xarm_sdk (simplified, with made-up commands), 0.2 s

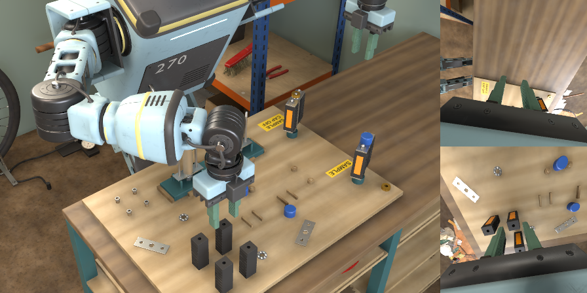R 586 -250 955, 0 0 -100, -2 100 0, 38. L 436 299 1058, 0 0 -100, 100 1 0, 32. Base. Camera 1187 -723 1762, -61 47 -64, 61 79 0
right.set_servo_cartesian([586.2, -250.2, 954.9, -179.9, 0.1, -179.1])
right.set_gripper_position(294)
left.set_servo_cartesian([435.8, 299.2, 1058.2, -179.9, 0.1, 90.8])
left.set_gripper_position(246)
base.move(0.0, 0.0, 0.0)

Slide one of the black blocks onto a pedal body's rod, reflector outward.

right.set_servo_cartesian([586.2, -250.2, 942.9, -179.9, 0.1, -179.1])
base.move(0.0, -0.1, 0.0)
